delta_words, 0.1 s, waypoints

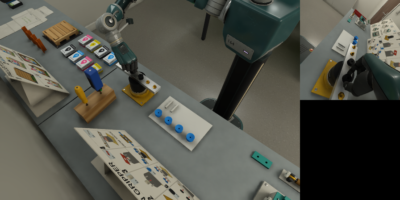R -121 618 602, 1 100 1, 65 0 -76, 9, tips 14 29 124, 15 63 126, 6 45 63, -10 42 56, -22 42 50. Base. Camera 765, -5 82 57, 100 6 0

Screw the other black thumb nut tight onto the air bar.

R up 1 cw 28 close 9t502514496i502485495m500500501r500499501l501499500 B500500500
